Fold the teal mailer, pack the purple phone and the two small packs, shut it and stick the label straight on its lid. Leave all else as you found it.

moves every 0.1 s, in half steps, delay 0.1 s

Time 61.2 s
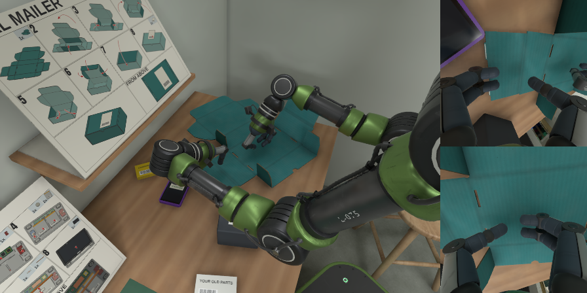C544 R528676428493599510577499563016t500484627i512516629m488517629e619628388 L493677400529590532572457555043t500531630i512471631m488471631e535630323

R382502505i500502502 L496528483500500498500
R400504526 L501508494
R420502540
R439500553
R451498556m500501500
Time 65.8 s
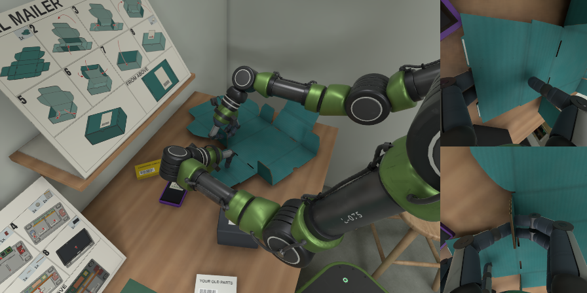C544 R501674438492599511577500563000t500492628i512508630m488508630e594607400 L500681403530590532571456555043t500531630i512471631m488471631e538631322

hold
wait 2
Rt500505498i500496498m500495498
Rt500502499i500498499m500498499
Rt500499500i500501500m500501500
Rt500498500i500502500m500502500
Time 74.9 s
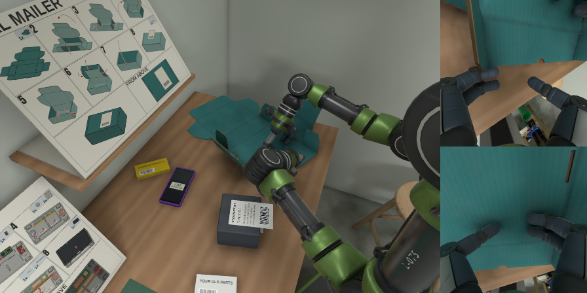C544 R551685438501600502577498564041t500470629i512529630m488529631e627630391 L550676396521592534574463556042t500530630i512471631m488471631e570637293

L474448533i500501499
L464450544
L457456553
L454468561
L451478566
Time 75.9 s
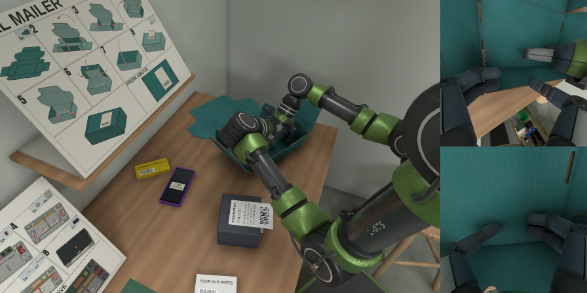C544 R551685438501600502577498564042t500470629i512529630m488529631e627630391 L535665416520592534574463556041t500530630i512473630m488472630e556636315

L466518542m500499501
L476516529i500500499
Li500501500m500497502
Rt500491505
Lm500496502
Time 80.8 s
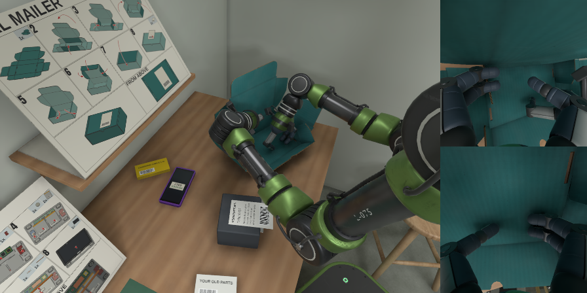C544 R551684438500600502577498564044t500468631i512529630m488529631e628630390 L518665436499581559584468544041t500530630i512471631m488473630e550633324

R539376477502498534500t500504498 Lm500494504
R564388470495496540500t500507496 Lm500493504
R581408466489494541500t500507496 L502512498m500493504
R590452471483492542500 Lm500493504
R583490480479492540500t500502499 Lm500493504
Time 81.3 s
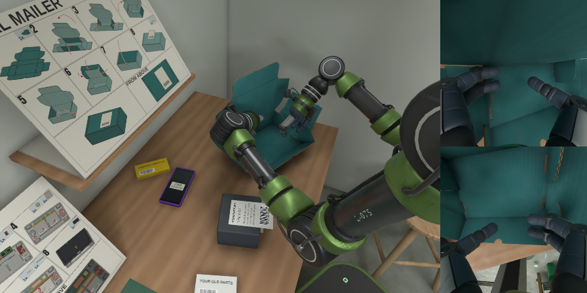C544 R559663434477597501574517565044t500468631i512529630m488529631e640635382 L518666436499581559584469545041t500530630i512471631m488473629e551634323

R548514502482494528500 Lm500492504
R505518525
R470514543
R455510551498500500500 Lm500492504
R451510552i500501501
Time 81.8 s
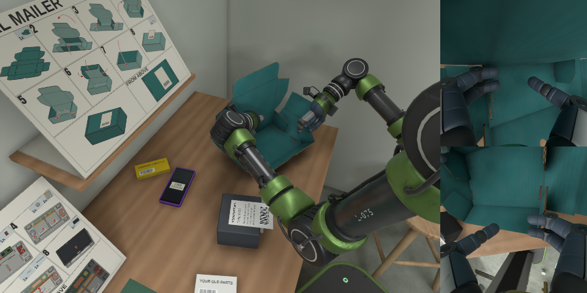C544 R567663435459591490567537565042t500470630i512528630m488529631e646636380 L518666436499581559584469545041t500530630i512471631m488472630e551633323

R449512550 Lm500491504
R452518548
R454522545m500502501
R458524541 Lm500491504
R461522535m500503502 Lm500490504
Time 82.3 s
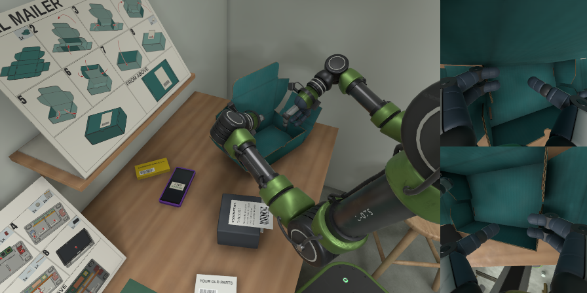C544 R557666445460591489567537564041t500470630i512529631m488527630e638632391 L518665436498581559584469545041t500530630i512471631m488472630e551633323

R471522523
R483520508
R492518497m500503501
R497516494
R497516494 Lm500490504
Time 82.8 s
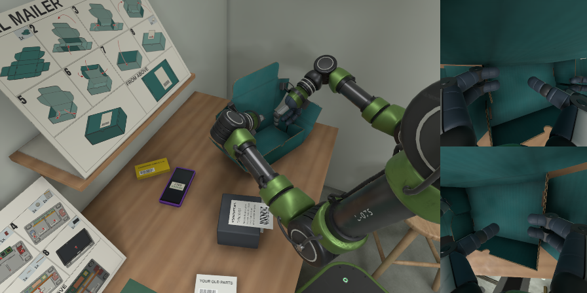C544 R552669450460591490567536565041t500470630i512529630m488528630e634630396 L518665436498581559584469545042t500530630i512471631m488472631e551633323

Rm500504502
hold
hold
L502478488497500496500
Ri500500502m500505503 L503444474491498493500
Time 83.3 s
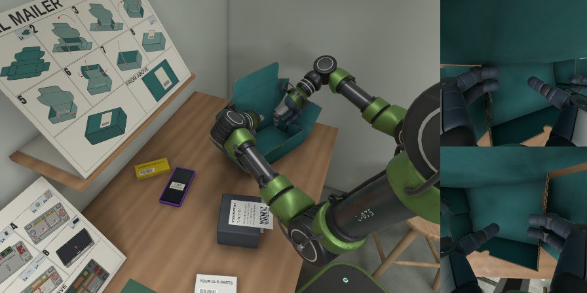C544 R551669450461592491568535565042t500470630i512529630m488528630e634630396 L518665436498581559584469545042t500530630i512471631m488471631e551633323

L505418448483496490500
L503412428475494489500m500504498
Ri500505504 L483432413473494492500m500508497
Ri500506504m500504502 L457450410476494499500m500508497
R502514496i500507504 L430470413483494504500m500505498
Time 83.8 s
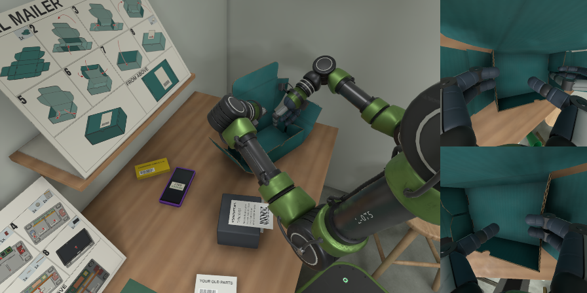C544 R551669450461592491567535565040t500470630i512525629m488529631e634630395 L518652425502587549581470551045t500530630i512471631m488466633e551634322

L416484415489496507500
Ri500508504 L410498418493498505500
Ri500509503 L409508420
Ri500509503 L411516426
Ri500510503m500503501 L418518433
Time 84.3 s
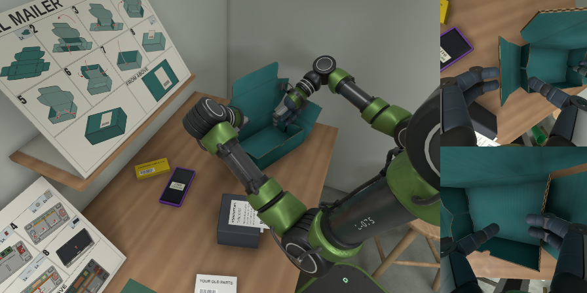C544 R551669450461592491567535565041t500470630i512526630m488530631e634630395 L502649407498591541580477555042t500530630i512471631m488471631e547634319

L440514450
Ri500509503 L464508469
L484504486
Rm500502501
hold
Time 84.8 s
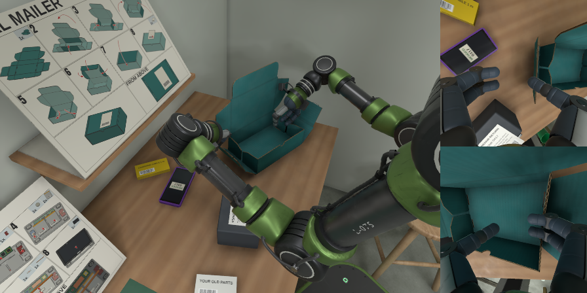C544 R551669450461592492568535565042t500470630i512529630m488530631e634630395 L490652397498591541580477555042t500530630i512471631m488471631e543633317

hold
L506542503493498495500
Rm500502501 L511578507489498493500
L530588520489498493500
L546566534
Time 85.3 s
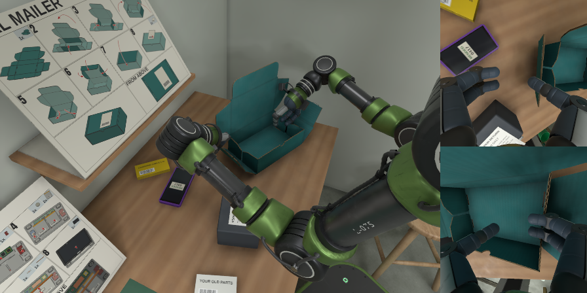C544 R551669450461592492568535565042t500470630i512529630m488530631e634630395 L491657397500592538580477556042t500530630i512471631m488471631e543633317

Ri500507504m500501501 L560536548498500498500
L568520553
L570506555
L568496555502502498500
Rm500502501 L564492550505502495500
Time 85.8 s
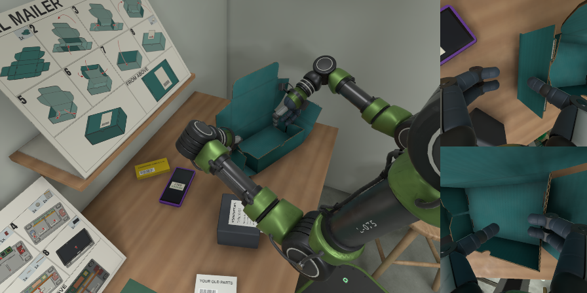C544 R551669450461592492568535565042t500470630i512529631m488528631e634630395 L501665406502593536579476557041t500530629i512471631m488471631e548634318

L556494548507504493500
Rm500503501 L551498543507504491500
L546506538509504489500t500501501
L542516536512504487500
L538524533512504487500t500502501
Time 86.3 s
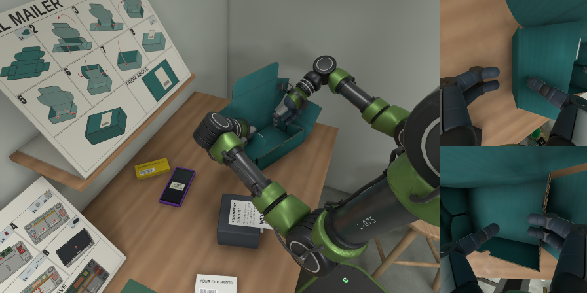C544 R551669450461592492568535565042t500470630i512529631m488529631e634630395 L513665416508591540579470554041t500529629i512471631m488471631e550634319

L533532528509504489500t500503501
L527536522
L522538515498500504500
Ri500508504 L517540510490496513500t500503501
L506542513485492522500
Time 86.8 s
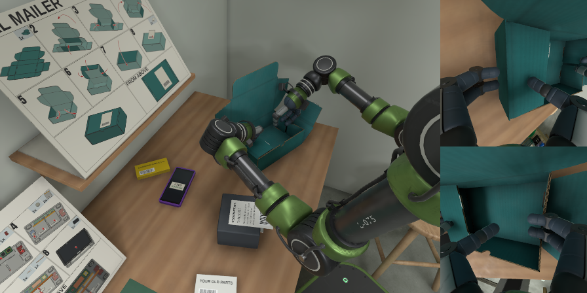C544 R551669450461592492568535565042t500470630i512528631m488529631e634630395 L520670421514588545578462550042t500530629i512471631m488471631e551634320

L498542516484490530500
L490542519488488535500
L488536519491488535500
L490526513494492528500t500499501
Lt500501500i500501499
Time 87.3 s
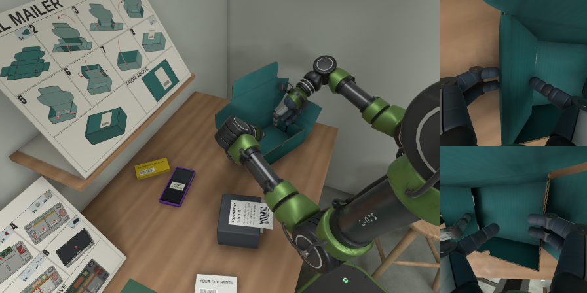C544 R551669450461592492568535565042t500470630i512528631m488529631e634630395 L519678424494593537579482558044t500533630i512471631m488471631e553634320

Ri500509504 L498504504t500498499i500503499m500503499
Lt500496498
Li500503499
Rm500501501 Li500504499m500503499
Lt500496499
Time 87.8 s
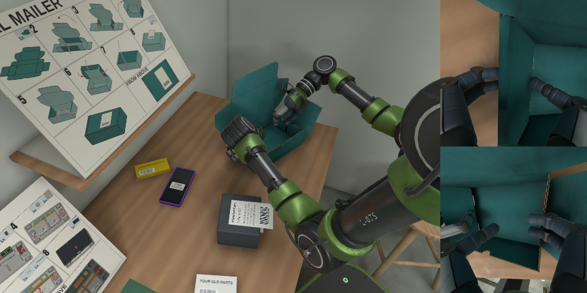C544 R551669450461592492568535565042t500470630i512528631m488529631e634630395 L518680425487593535579489560042t500531629i512473630m488472630e554635320

L498502502498498502500t500495499i500504499m500504499
L493506505495496509500i500505499m500504499
L489512507492494517500t500494498i500506499m500505499
L489516507490494517500t500494498i500506499m500506499
L490518503493494511500t500494498i500506498m500506499
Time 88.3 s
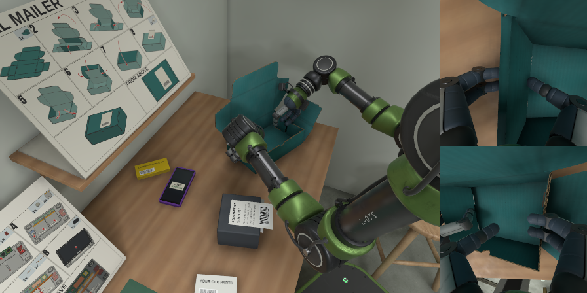C544 R551669450461592492568535565042t500470630i512529631m488529631e634630395 L517681426482593533579493561036t500528628i512475630m488475629e554634321

L492514501498498504500t500495499i500506499m500506499
Ri500509503 L494510497504502497500t500495500i500506499m500506499
L496506498509506489500i500506499m500506499
L499502496512508483500t500495499i500506499m500506499
Ri500508503 L499500496515510480500t500494498i500507499m500506499
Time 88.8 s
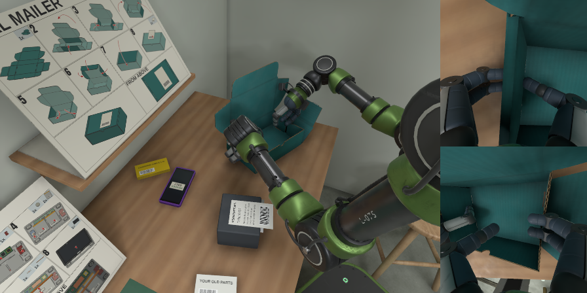C544 R551669450461592492568535565042t500470630i512529631m488529631e634630395 L515683426479592532578496562023t500521627i512481628m488481628e554634321

L499500496517510480500t500493498i500507499m500506499
L499498496517510478500t500493498i500507499m500506499
L499498496519512478500t500494498i500507499m500507499
Rm500502501 L501496496519512478500t500494498i500508498m500508498
Ri500507504 L500496498521512480500t500494498i500509497m500508497
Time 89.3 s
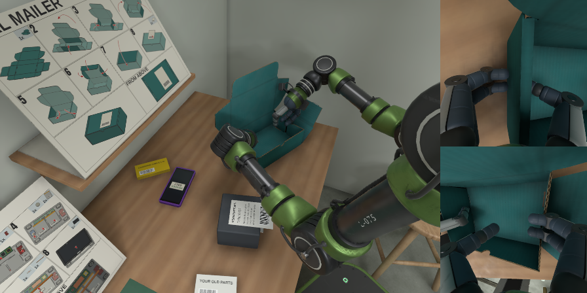C544 R551669450461592492568535565042t500470630i512530631m488529631e634630395 L515682425495590543581478555013t500515626i512486628m488486628e552634320

L500496498520510482500t500494498i500509497m500508497
Ri500506503m500503501 L500496498518510486500t500493497i500509497m500508497
L500496500513506492500t500491496m500509497
L502498500m500508497
Lt500489494i500510496m500509497
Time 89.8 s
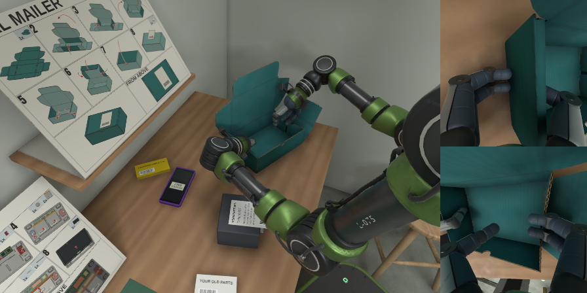C544 R551669450461592492568535565042t500470630i512529631m488529631e634630395 L515682424508584554581463545009t500515628i512489629m488489628e550634320

Lt500489493i500510495m500509496
hold
hold
R502514496 L502498502501498508500t500492495i500508496m500507497
R502512496i500506503 L502496502500492518500t500493496i500507497m500506498
R502510496 L499494504500488528500t500494496i500506497m500505498
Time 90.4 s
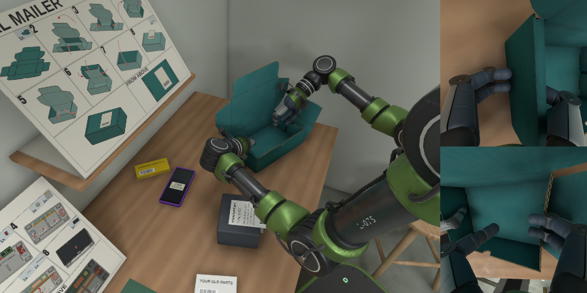C544 R551669450461592492568535565042t500470630i512529631m488529631e634630395 L514682424506583555581464545009t500515628i512489629m488489629e550634319

L499494504500486532500t500495497m500504499
R502508496 L498496504499484536500i500505498
L498498504499482538500t500496498i500504498m500503499
L498502502499478540500t500495498i500505498m500504499
Ri500504502m500501501 L500504502499476542500
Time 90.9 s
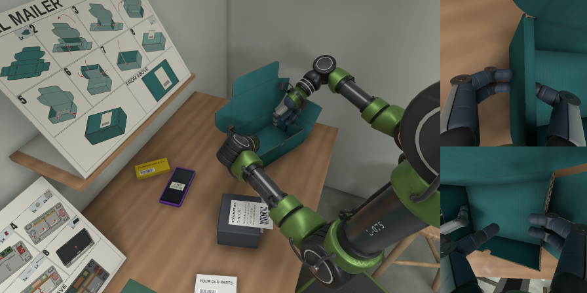C544 R551669450461591491567535565043t500470630i512530632m488530631e634630395 L513681425480582553582485555007t500514628i512490629m488490629e556636314

L500506502501478538500t500498500i500503499m500502500
L500506502504482533500
L500508502509488525500
L500514500512494520500t500498499i500503498m500502499
R504510499i500503501 L502522500514496518500t500496498m500502499
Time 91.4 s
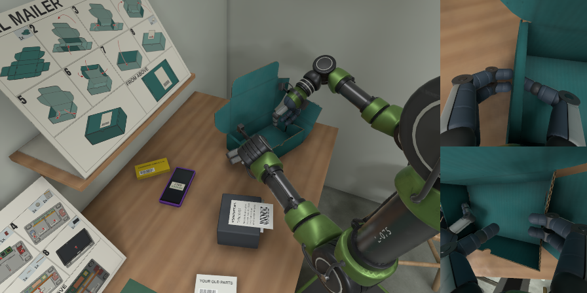C544 R551668449460591491567535565043t500470630i512530632m488529631e634630396 L512681426456574551576501565006t500515629i512492629m488491629e561637309

Ri500502501 L504528499514496518500t500494496i500502499m500503499
L504532499512496516500i500503499
L504534497510496515500
Ri500502500
Ri500501500
hold
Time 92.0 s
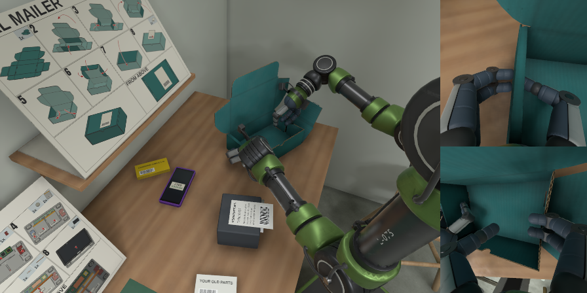C544 R551669450460591491567536565042t500470630i512530632m488528631e634630396 L512680426454571553576501565005t500515629i512493629m488492629e562637308

Rm500502501
R504496499 L506530499
R508460501502502502500m500503501 L506524499
R517424506509502505500i500501500 L506520499
R532398516521504509500i500499500
R549400528527504508500i500498499m500499500
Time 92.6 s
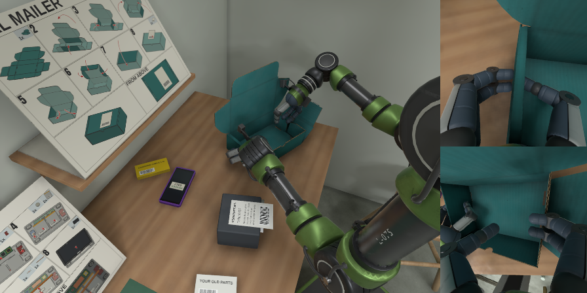C544 R552664450460591492567535565044t500470630i512531632m488530631e634630395 L512680426454572553576501565005t500515628i512493629m488492629e562637308

R569424543526504503500
R583450557518504498500
R592474566513504494500 L506522499
R596488571m500499499
R596502573505502495500
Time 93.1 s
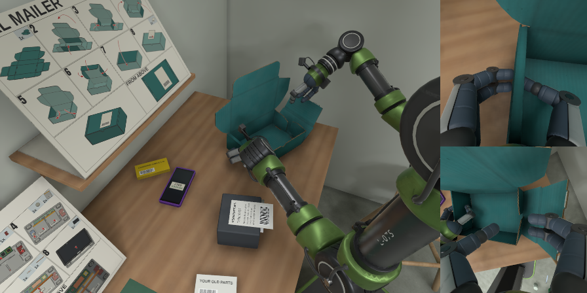C544 R566649459458590508568526568042t500470630i512529631m488530631e639631395 L512680426453570554576502565005t500515628i512493629m488492629e562637307

R594510572
R588516570
R575516560
R553512543
R531508524
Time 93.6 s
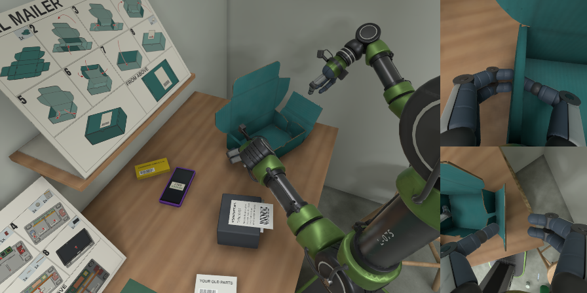C544 R584650474460591510569523568042t500470630i512529631m488529630e643629402 L512680426453570554576502564005t500515628i512493629m488492629e562637307

hold
hold
hold
R500500500
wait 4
R498502500
hold
hold
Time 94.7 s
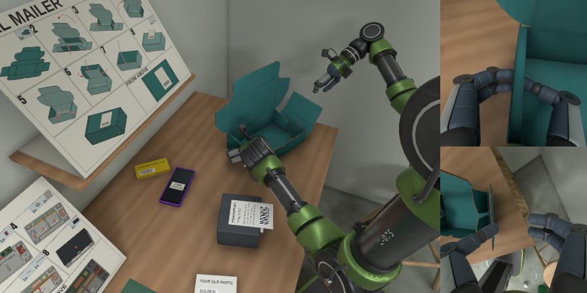C544 R588651478460591510569523568042t500470630i512529631m488529630e644629404 L512680426453570554576502564005t500515628i512493629m488492629e562637307

hold
R501540496495502495500
R495576491489506491500
R477586475489506491500
R458566462
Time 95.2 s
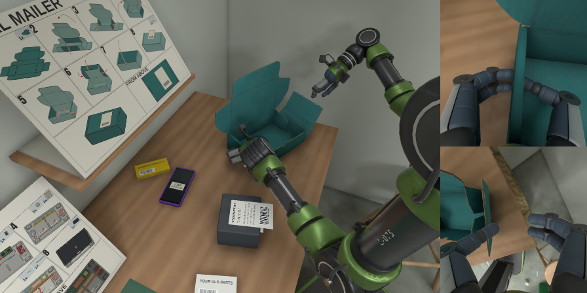C544 R587659477463593507571523566042t500470630i512529631m488529630e644629403 L512680426453570554576502565005t500515628i512493629m488492629e562637307

R444538452
R438524448
R434508447500498502500
R434496447498498504500
R436492451495498505500
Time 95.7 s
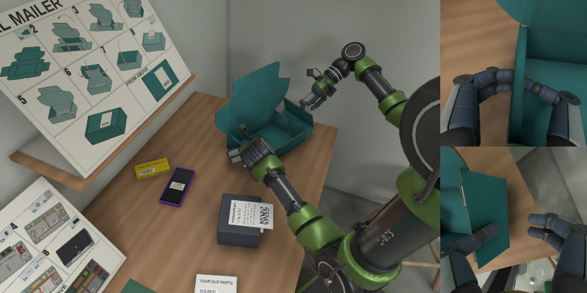C544 R576666467464593506572524565041t500470629i512529631m488529630e642631398 L512680426453570554576502565005t500515628i512493629m488492629e562637307

R441492454495496507500
R449500459493496509500
R454506464490496513500
R458514466488496515500
R462524469490496515500
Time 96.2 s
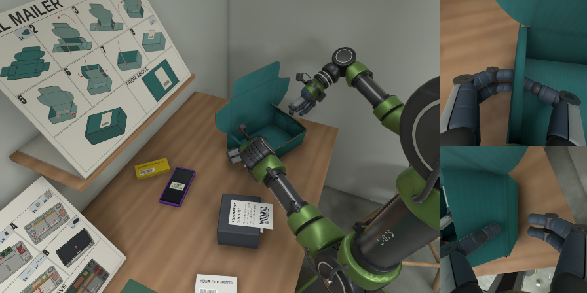C544 R564665458458591500569531565041t500471629i512529631m488529630e640632394 L512680426453570554576502565005t500515628i512493629m488492629e562637307

R465530473493496511500t500498501 L504522497509496511500
R473536478t500497501
R480538483502500496500
R487538490510504487500t500497501
R488540497518508482500
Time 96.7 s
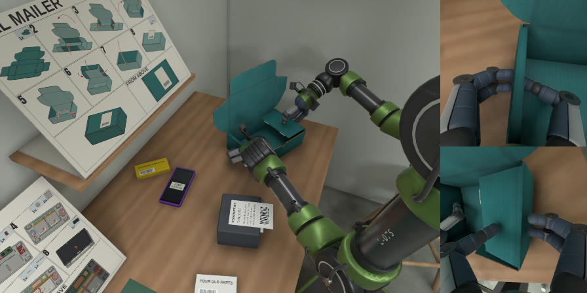C544 R558671454454589496566537565042t500470629i512529631m488529630e639632393 L512680426452570553576502565005t500515628i512493629m488492629e562637307

R485540506527510479500t500499501
R482540512533512480500t500500501 Lt500493497
R484536516533512482500
R488524513524508489500t500501501
Rt500502501
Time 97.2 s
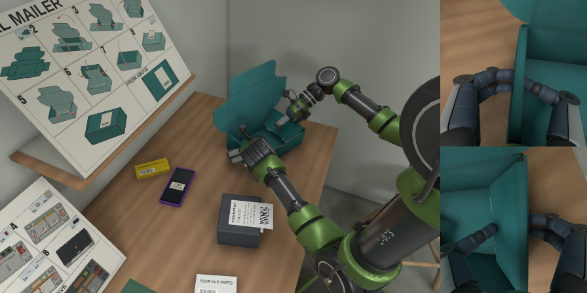C544 R555679455467593516574515565044t500468630i512529631m488529630e638633389 L512680426452570553576502565005t500515629i512493629m488492629e562637307

R498504504506502499500t500502500 L504520499
Rt500501500i500498500m500499500
Rt500503498i500496499m500497499
hold
R499504504504502497500t500506497i500494498m500494498 Lt500490494i500505497m500505497
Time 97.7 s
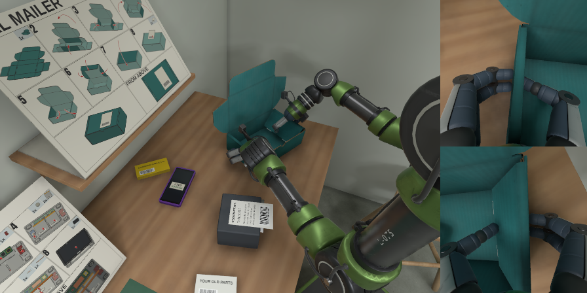C544 R555680456468593520575512565042t500469630i512528630m488529630e638633388 L512680426452570553575502566005t500514629i512492629m488492629e562637307

R497510508511506491500t500511495i500491497m500490497 Lt500487491i500508496m500508496
R497514512514506488500t500514494i500490496m500489497 Lt500487491
R497518512514506488500t500514494i500488497m500488497 Li500509496m500509496
R499516510t500510496i500489497m500488497 Lt500487492
R499514506502502498500t500507498i500489498m500489498 L506520499i500509495
